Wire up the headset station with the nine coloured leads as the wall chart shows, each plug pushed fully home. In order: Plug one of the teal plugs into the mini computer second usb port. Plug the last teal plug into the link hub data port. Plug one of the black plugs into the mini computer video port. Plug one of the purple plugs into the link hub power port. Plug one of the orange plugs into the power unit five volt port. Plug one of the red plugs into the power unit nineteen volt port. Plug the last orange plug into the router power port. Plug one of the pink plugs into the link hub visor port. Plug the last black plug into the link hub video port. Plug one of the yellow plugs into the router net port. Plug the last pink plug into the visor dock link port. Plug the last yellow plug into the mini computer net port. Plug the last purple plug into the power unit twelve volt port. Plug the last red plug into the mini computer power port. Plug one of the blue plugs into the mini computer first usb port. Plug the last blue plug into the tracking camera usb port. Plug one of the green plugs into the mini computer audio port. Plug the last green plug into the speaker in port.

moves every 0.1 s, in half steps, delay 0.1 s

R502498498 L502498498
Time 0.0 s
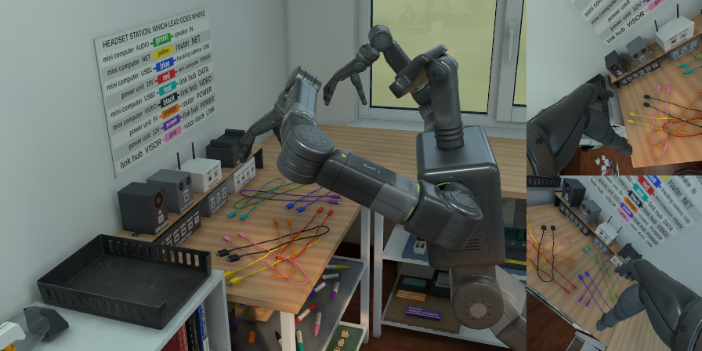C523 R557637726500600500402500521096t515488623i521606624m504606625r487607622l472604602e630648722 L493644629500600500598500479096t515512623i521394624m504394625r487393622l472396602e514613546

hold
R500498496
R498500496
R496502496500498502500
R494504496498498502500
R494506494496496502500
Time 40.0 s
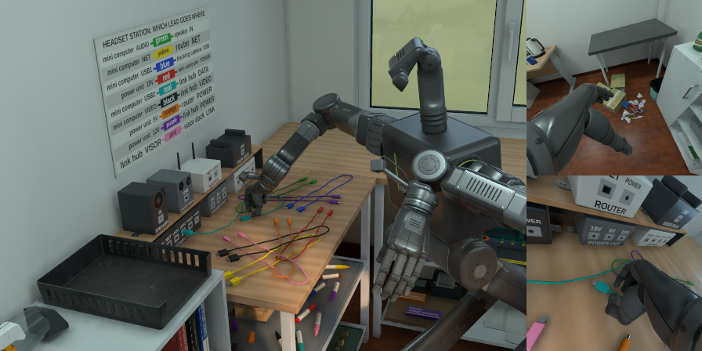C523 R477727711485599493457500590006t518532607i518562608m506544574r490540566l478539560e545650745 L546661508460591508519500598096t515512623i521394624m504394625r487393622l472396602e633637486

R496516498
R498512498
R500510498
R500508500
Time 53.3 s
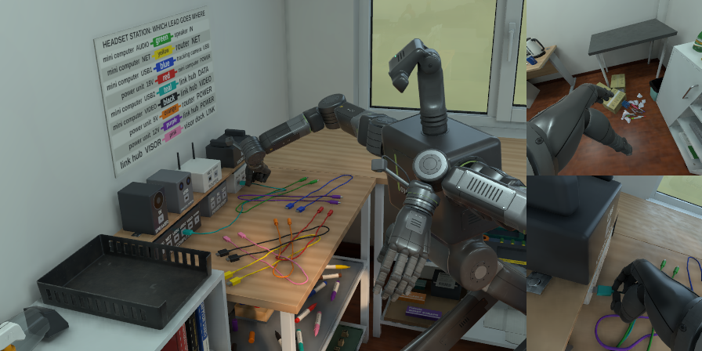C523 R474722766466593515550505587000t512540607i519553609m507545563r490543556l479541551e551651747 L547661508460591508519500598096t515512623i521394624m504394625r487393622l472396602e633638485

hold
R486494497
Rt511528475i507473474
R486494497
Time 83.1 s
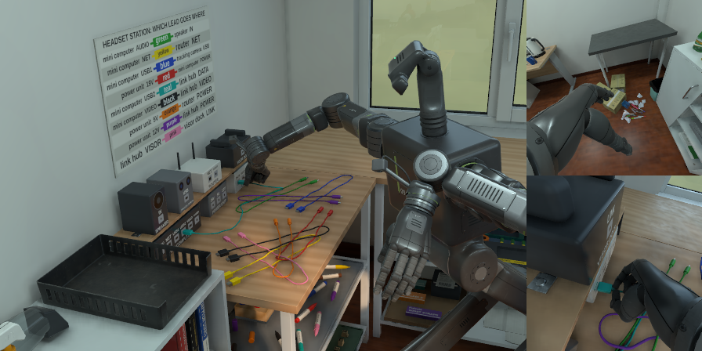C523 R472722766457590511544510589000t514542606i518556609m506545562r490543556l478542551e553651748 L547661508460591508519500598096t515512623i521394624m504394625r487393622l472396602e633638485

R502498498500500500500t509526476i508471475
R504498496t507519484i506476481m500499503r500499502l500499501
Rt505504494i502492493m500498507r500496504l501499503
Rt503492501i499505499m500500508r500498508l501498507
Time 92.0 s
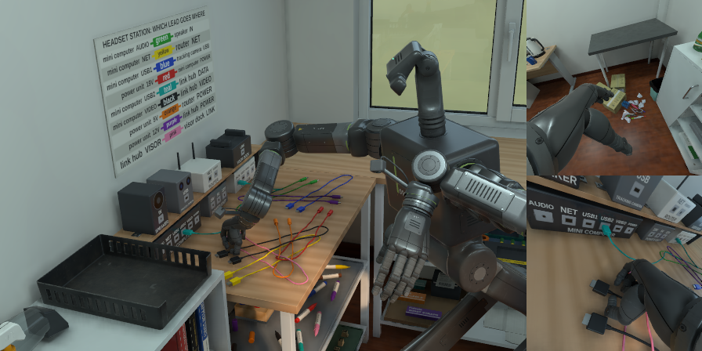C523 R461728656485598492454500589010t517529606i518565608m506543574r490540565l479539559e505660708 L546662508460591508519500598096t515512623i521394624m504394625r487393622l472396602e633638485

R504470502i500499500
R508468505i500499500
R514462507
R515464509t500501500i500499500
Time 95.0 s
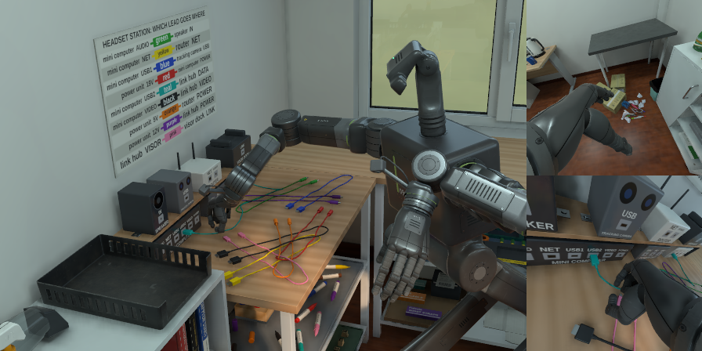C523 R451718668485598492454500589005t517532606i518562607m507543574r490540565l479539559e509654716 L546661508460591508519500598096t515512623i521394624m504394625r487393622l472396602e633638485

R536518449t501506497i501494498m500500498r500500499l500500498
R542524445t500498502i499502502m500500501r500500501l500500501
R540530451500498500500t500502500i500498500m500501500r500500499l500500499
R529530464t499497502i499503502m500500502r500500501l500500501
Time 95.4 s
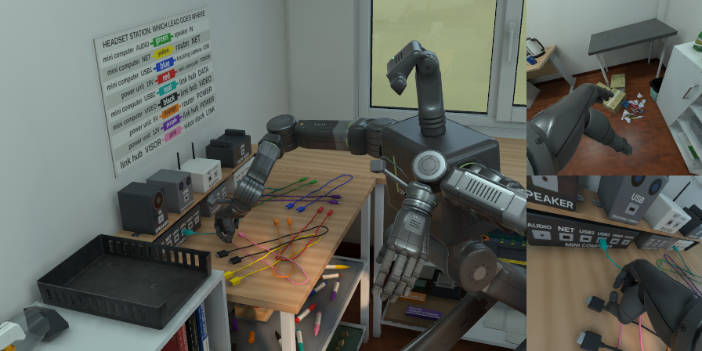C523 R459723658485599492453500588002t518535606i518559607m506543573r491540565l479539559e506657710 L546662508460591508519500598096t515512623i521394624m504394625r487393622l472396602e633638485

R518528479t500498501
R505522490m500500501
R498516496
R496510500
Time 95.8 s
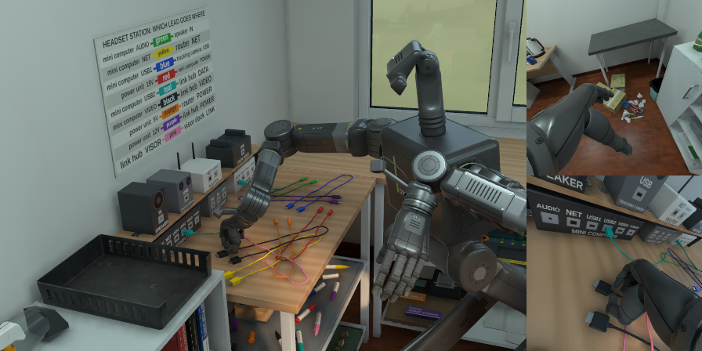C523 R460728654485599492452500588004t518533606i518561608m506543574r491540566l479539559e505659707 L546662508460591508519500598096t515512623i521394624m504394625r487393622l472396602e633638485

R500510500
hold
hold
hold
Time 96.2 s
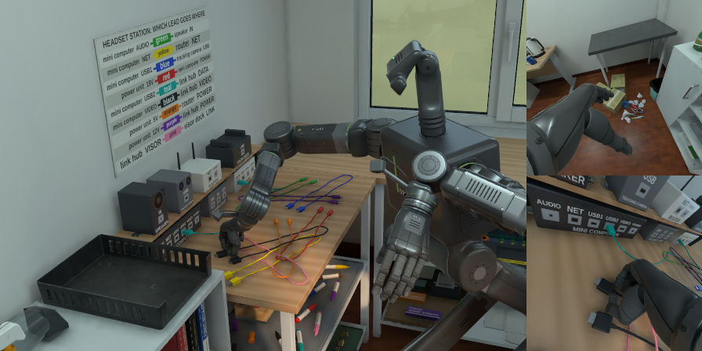C523 R460729654486599492452500588004t518533606i518561608m506544574r491540566l479539560e505660707 L546662508460591508519500598096t515512623i521394624m504394625r487393622l472396602e633638485

Rt500505500i501495500
hold
Ri501495500
Ri500495500
Ri500495500
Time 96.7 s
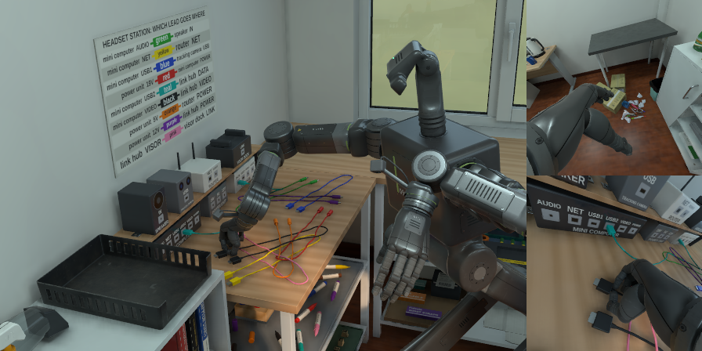C523 R460729654486599492452500588000t518537607i519556608m506544574r491540566l479539560e505660707 L546662508460591508519500598096t515512623i521394624m504394625r487393622l472396602e633638485

Rt500497500i500499500
Rt501508494i502490493m500500498r500500499l500500499
Rt503520485i505481484m500500497r500500497l500500497
Rt504526480i505477479m500500497l501500497
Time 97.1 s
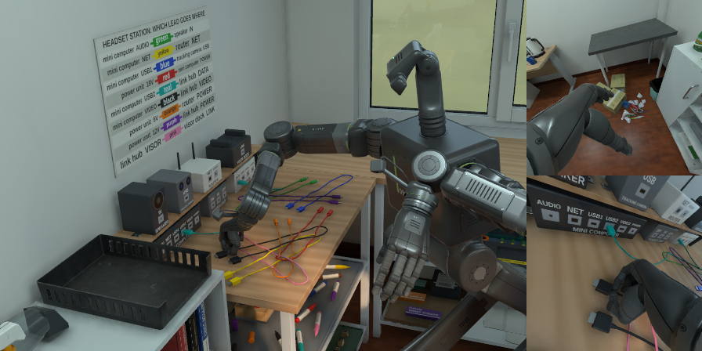C523 R460729654486599492452500588000t518537606i520553607m506544573r491540565l479539558e505660707 L546662508460591508519500598096t515512623i521394624m504394625r487393622l472396602e633638485

Rt504527479i505475478m500500497r500500497
Rm500500497r500500497l501501498
Rt505527479m500500497l500500498
Rt505528478i507473476m500500497r499500497l500500498
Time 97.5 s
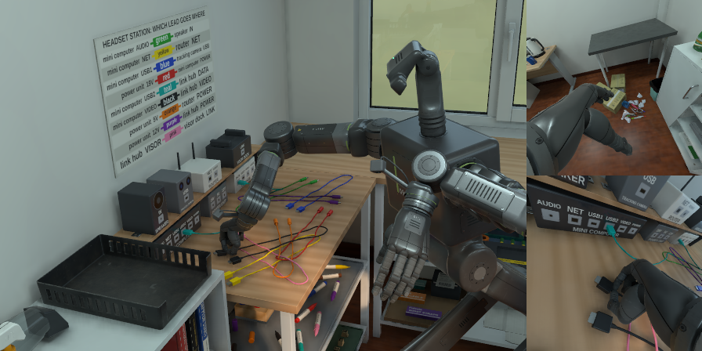C523 R460729654486599492452500588000t517539605i519553608m506544569r491540561l479540555e505660707 L546662508460591508519500598096t515512623i521394624m504394625r487393622l472396602e633638485

Rm500500497r499500497l500500498
hold
Rt505527477i507472475m500500497r500501497l500501498
hold
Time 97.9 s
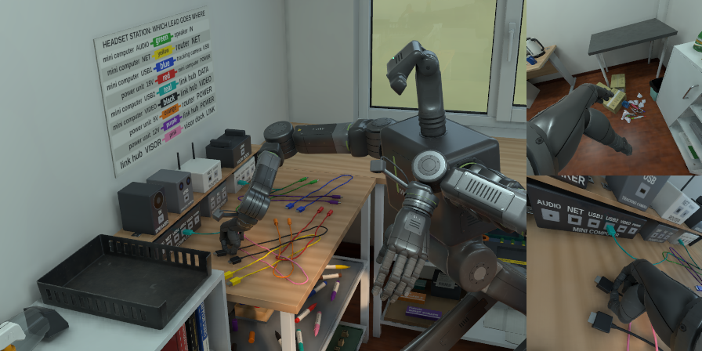C523 R460729654486599492452500588000t517540606i519554608m506544566r490540559l479540553e505660707 L546662508460591508519500598096t515512623i521394624m504394625r487393622l472396602e633638485

hold
R500494502m500501498r500501499l500501499
R500488502
R502478502
R502470500i507472474r500502499l500501499
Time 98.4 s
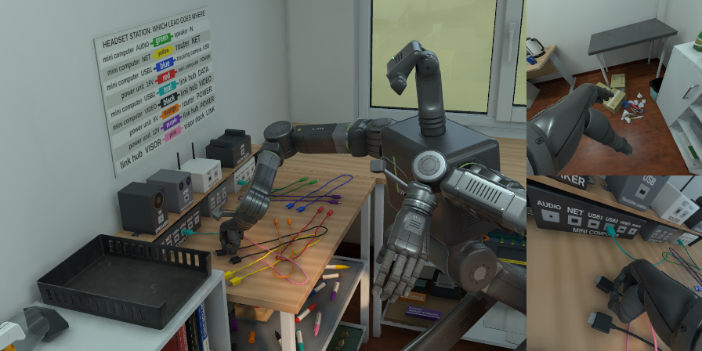C523 R460728654486599492452500588000t517540606i519554608m507545563r490541557l478541552e505659707 L546662508460591508519500598096t515512623i521394624m504394625r487393622l472396602e633638485

R500462502500504502500
R499458508500510504500
R497460516500520506500
R494466526501528508500
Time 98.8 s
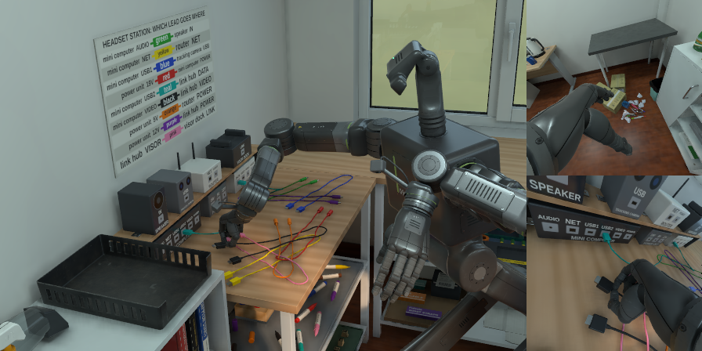C523 R460722655484598492455500589000t517540606i519554608m507545563r490543556l478542551e505657708 L546662508460591508519500598096t515512623i521394624m504394625r487393622l472396602e633638485

R490478531501532510500
R489490535501534510500
R487498535501536510500
R487502533503536512500e493496489
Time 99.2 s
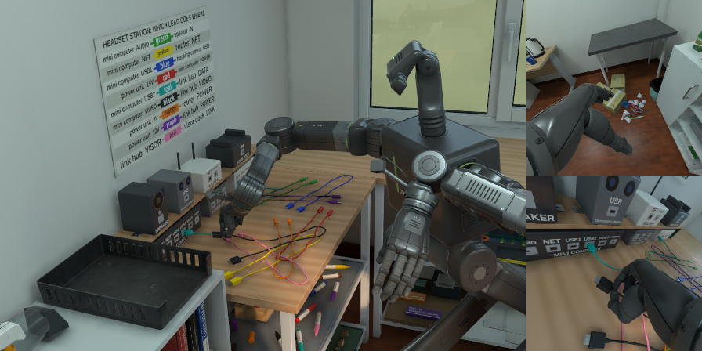C523 R457718662476597498477497597000t517540606i519554608m507545563r490543556l478542551e505657708 L546662508460591508519500598096t515512623i521394624m504394625r487393622l472396602e633638485

R488506531503536512500e489488483
R488508529505536510500e489486481
R486508529505536510500e488488475
R486510527505536510500e488488475
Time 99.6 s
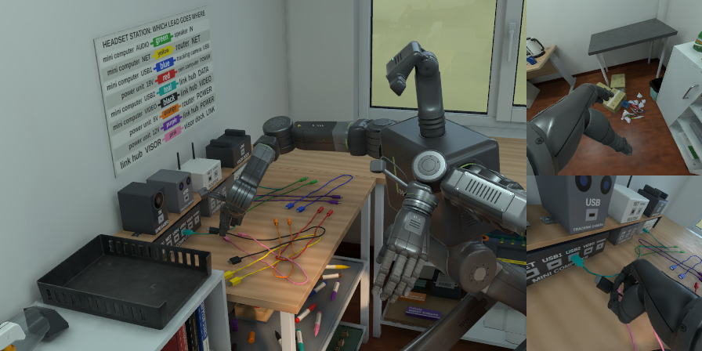C523 R454719668469595507502494600000t517540606i519554608m507545563r490543556l478542551e503655704 L546661508460591508519500598096t515512623i521394624m504394625r487393622l472396602e633638485

R486512527505536510500e486490471
R484514527505534508500e486492469
R480514529507534509500e486494467
R478516530507536509500e487502465
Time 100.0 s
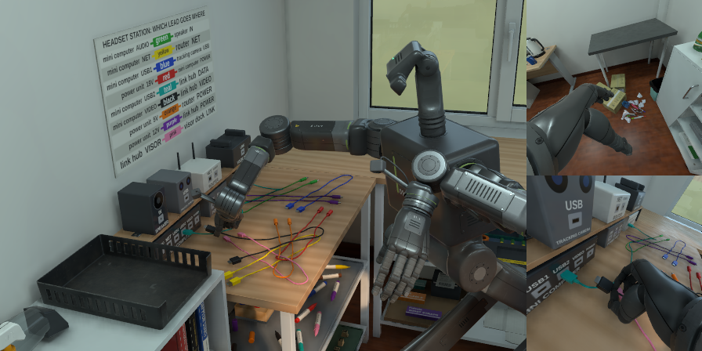C523 R451722673466592518527491596000t517540606i519554608m507545563r490543556l478542551e500653698 L546662508460591508519500598096t515512623i521394624m504394625r487393622l472396602e633638485

R474516528507534509500
R472516526506528506500
R472516526506520504500
R470514524
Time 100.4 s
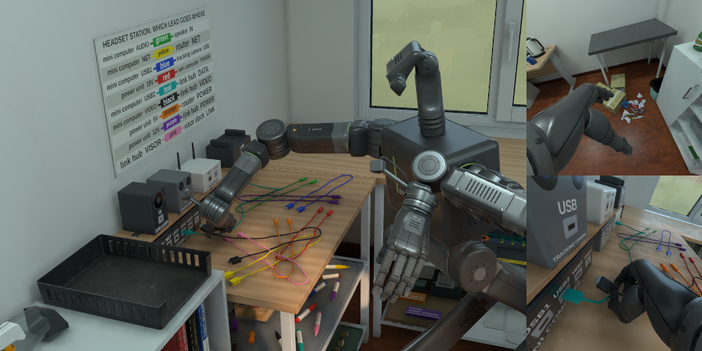C523 R445726679467589530547488587000t517540606i519554608m507545563r490543556l478542551e498656692 L546662508460591508519500598096t515512623i521394624m504394625r487393622l472396602e633639485

R475510516
R483504511
R492500505
hold
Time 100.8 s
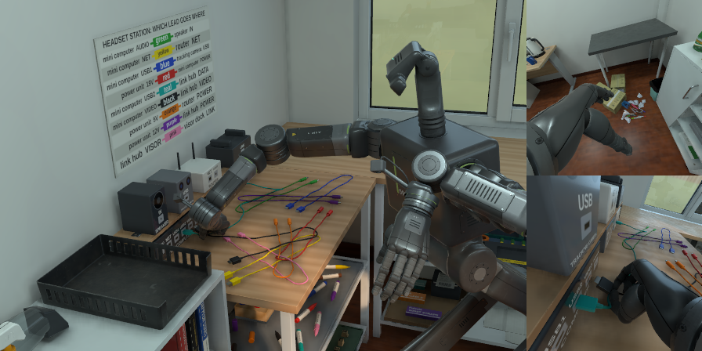C523 R441727682467589532550487586000t517540606i519554608m507545563r490543556l478542551e498657690 L546662508460591508519500598096t515512623i521394624m504394625r487393622l472396602e633639485

R498498500
hold
hold
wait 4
R500496498
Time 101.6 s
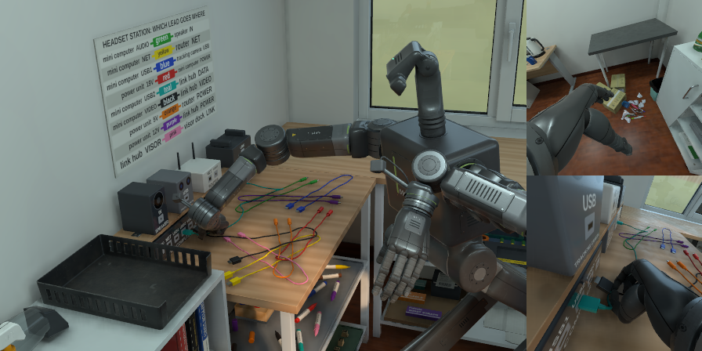C523 R440728682467589532549487586000t517540606i519554608m507545563r490543556l478542551e498657689 L546662508460591508519500598096t515512623i521394624m504394625r487393622l472396602e633639485

hold
R498496496
R498496498
R498496498
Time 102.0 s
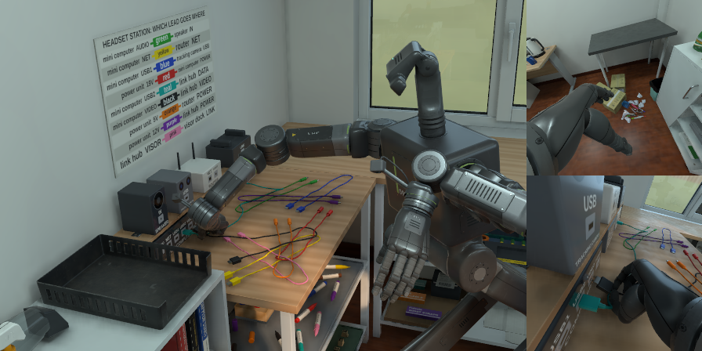C523 R440727682467589532549487586000t517540606i519554608m507545563r490543556l478542551e498657689 L546662508460591508519500598096t515512623i521394624m504394625r487393622l472396602e633639485

R498496500
R496496500
hold
hold
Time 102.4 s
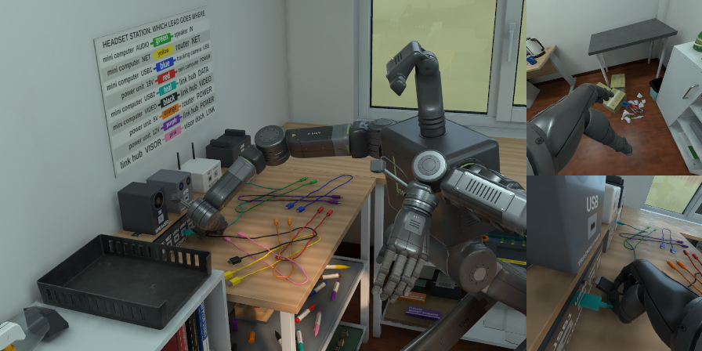C523 R440727681467589532549487586000t516540606i519554608m507545563r490543556l478542551e497657688 L546662508460591508519500598096t515512623i521394624m504394625r487393622l472396602e633639485

R500496502
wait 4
R500496502
R500494504
R498494504
R496496504
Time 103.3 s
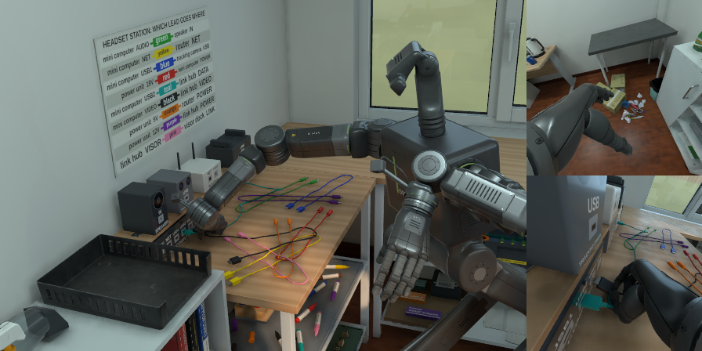C523 R440727682467589532549487586000t516540606i519554608m507545563r490543556l478542551e497657689 L546662508460591508519500598096t515512623i521394624m504394625r487393622l472396602e633639485

R494496504
R494496506
R492496505
R492496505
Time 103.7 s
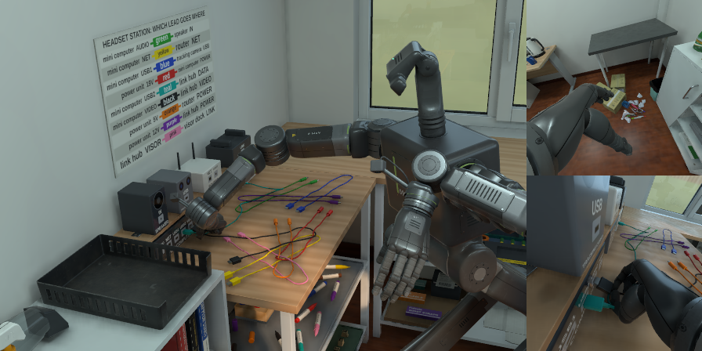C523 R438727682467589532549487586000t515540606i519554608m507545563r490543556l478542551e497657688 L546662508460591508519500598096t515512623i521394624m504394625r487393622l472396602e633639485

R494490506498500500500
R496482506496500500500
R494476506494498500500
R493472508494498500500
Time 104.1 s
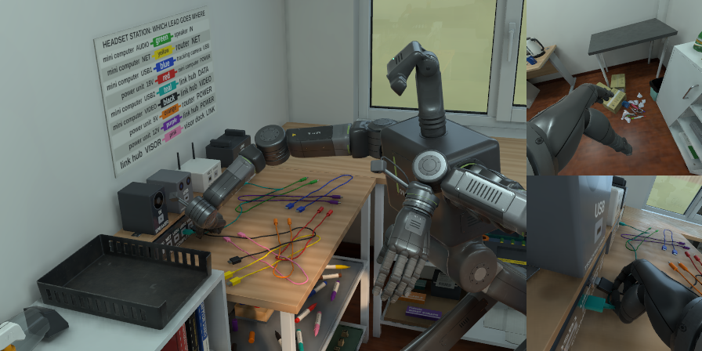C523 R438726682467589530548488587000t514541606i519555609m507545563r490543556l478542551e498656689 L546662508460591508519500598096t515512623i521394624m504394625r487393622l472396602e633639485

R491470507494498502500
R492470505
R490476501496498504500
hold
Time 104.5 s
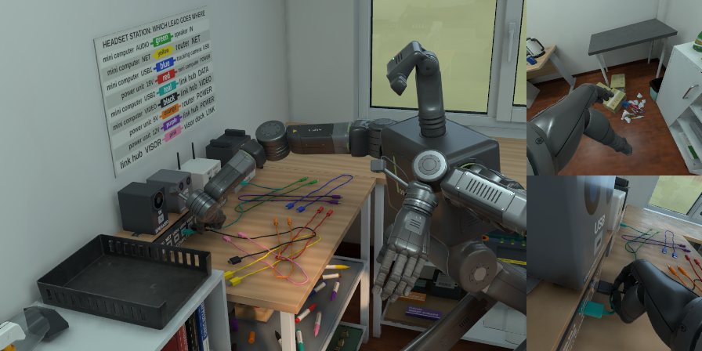C523 R439723683467590527547490588000t512542605i519555609m507545563r490543556l478542551e498654692 L546661508460591508519500598096t515512623i521394624m504394625r487393622l472396602e633638485

hold
hold
hold
R486492499498498504500
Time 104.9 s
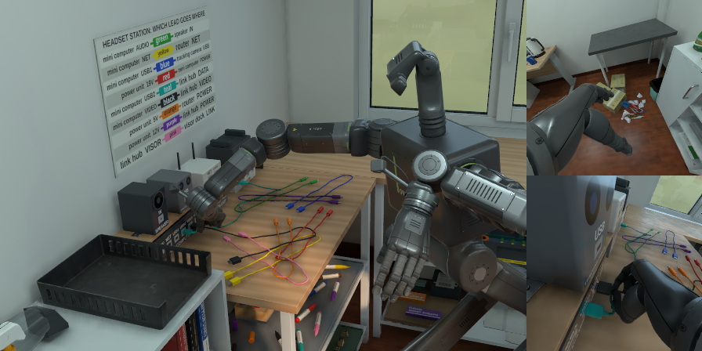C523 R438722683467591527546491588000t512542605i519555609m507545563r490543556l478542551e498654693 L546661508460591508519500598096t515512623i521394624m504394625r487393622l472396602e633638485

R482492499498496506500
R480490501495494508500
R480492502495494508500
R480494504498496506500
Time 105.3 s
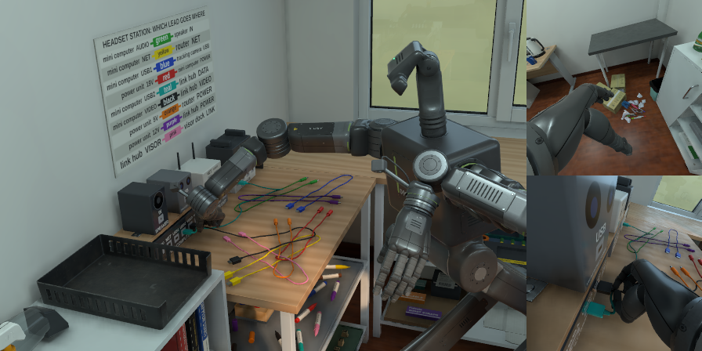C523 R437722683464590524544494589000t512543605i518556609m507545563r490543556l478542551e499653694 L546661508460591508519500598096t515512623i521394624m504394625r487393622l472396602e633638485

R480492504500498506500
hold
R479492506t511525478i508469473
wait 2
Lm500501500
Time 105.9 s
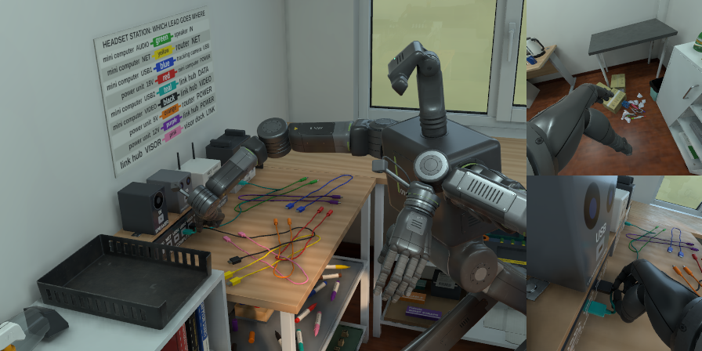C523 R437722683462590524544495590000t512543605i518557609m507545563r490543556l478542551e499654694 L547661508460591508519500598096t515512623i521394624m504394625r487393622l472396602e633638485

Li498500500m500515500r500508501l500502501
Li496500500m500547485r500538496l502520507
Li495500500m501555465r502563471l505552498
Lm502543453r502555450l507562471
Li498500500m502519463r503528451l505543452
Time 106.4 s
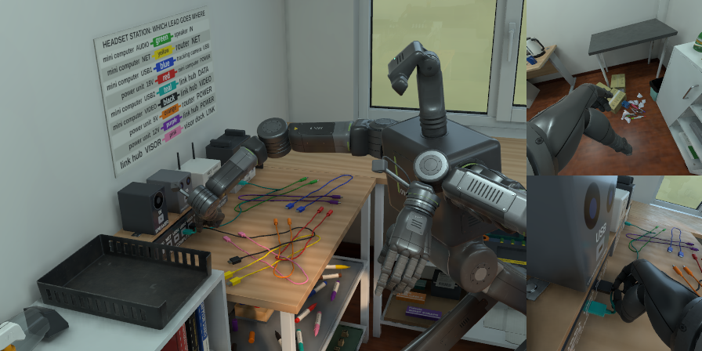C523 R437722683462590524544495590000t512543605i518557609m507545563r490543556l478542551e499654694 L547661508460591508519500598077t515512623i517395624m505446602r488446607l475433607e633638485

Ll502514460
Ll501500484
Lr500499497l501500498
R486494505 L484500501t500495501i500505501r500500498l500500498
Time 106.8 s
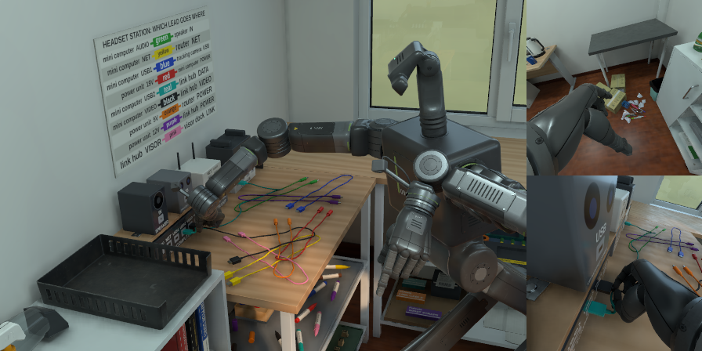C523 R437722683462590524544495590000t512543605i518557609m507545563r490543556l478542551e499654694 L547661508460591508519500598072t515512623i516395624m506457574r490460568l479461562e633638485

R498496502500500500500 L464504499t500489501i500511501
R502496500t510522482i507471476m500500501r499500501l500499501 L444514502500506498500t500488501i500511501
R502496500t508510493i504483488m500499505r500498503l501498502 L431524509500516498500t500489500i499512496
R504490498498500500500t506495500i501499497m500498508r500499505l501499505 L434528519498526498500t500490494i500513487
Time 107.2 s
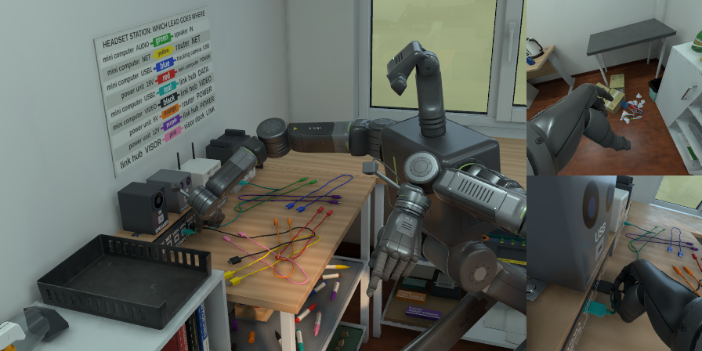C523 R437722683463590524544495589000t512543605i518556609m506545563r490543556l478542551e499653694 L539664508461592509522499598055t515501624i516406625m506457574r490460566l478461560e626635485

R506480496t505489502i500506499m500499506r500498505l501498505 L448528526498534498500t500488487i501514483
R513468493t506488502i499508499m500500504r500499504 L464528527498540496500t500488484i501511487
R523458490t505489501i499508500m500500502r500500502l500500502 L474526528498542496500t501491487i501510494
R533454484500498502500t504492500i499503500m500500504r500500502l500500502 L482524529496540496500t501489493i501510499
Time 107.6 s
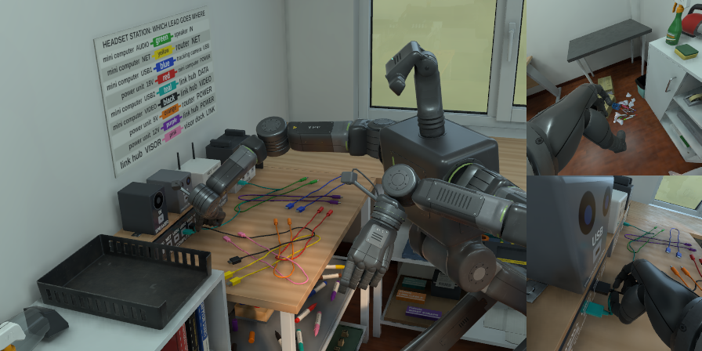C523 R438720682463590523544495589001t515536606i519560608m507543570r490541562l479539556e499652696 L529669512466593516541499591033t516487613i516422609m506457574r490460566l478461560e622634485

R541456483500494500500t502496500i500499500r500500502e508462521 L486522529496540498500t501488497i501511500e500502500
R545458485500486500500t499501500i500499500r500500502l501499502e512456525 L490520527496540496500t501488499i501505500
R547454485498476498500t498503500i500499500r500500502 L492518527496540498500i501505500
R547450485498466498500l500500501 L494520528496540498500i501504500
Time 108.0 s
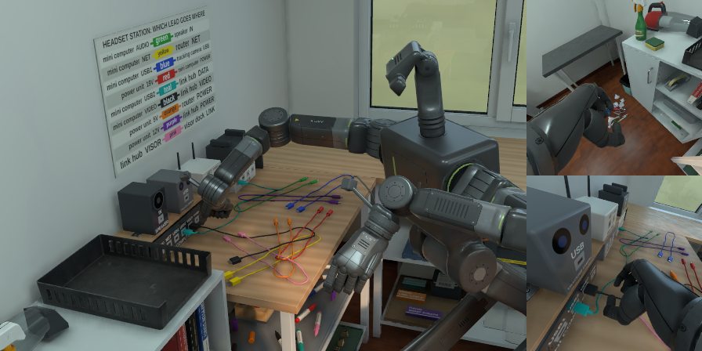C523 R446710679460589521538495592009t519529607i518562608m507543574r490541564l479539559e502643702 L526675518476594522567500574012t517473606i517434608m506457574r490460566l478461560e622635484

R543452485498462498500t499502500l500500501 L496520530496540498500t500499500i500501499
R537452487498460500500r500499501 L496518528496540498500t500498498i501508496m500500499r500499499l501500498
R533454486498458500500 L498518530494540498500t500502500i500501500m500499500r500499500l501500500
R531456488498458498500 L500518528494540498500t500499500i500502500
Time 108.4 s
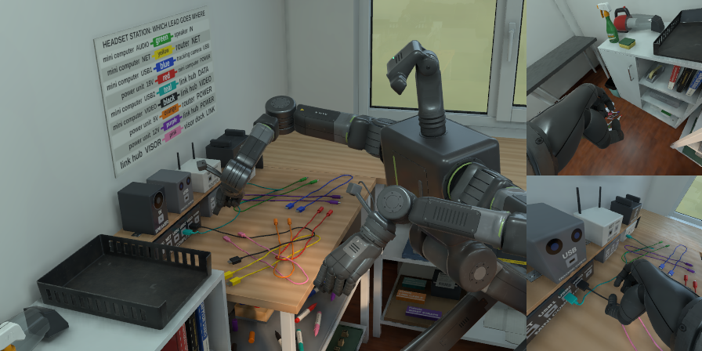C523 R454701675457590508513497599006t517532607i518562608m507543574r490540566l479539560e508639712 L525679524484595525585500553006t517469605i518439606m506457574r490460565l479461559e622636484

R529458488498458498500 L500518530494540498500t501489496i501508497m500500498r500500498l500499499
R525458488498460498500 L500518530496540498500t500498501i499499501m500500501r500501500l500499500
R523458488498460500500 L502520532496540498500t500501501m500500501
R523458488498458498500 L504520532494540500500l500500501
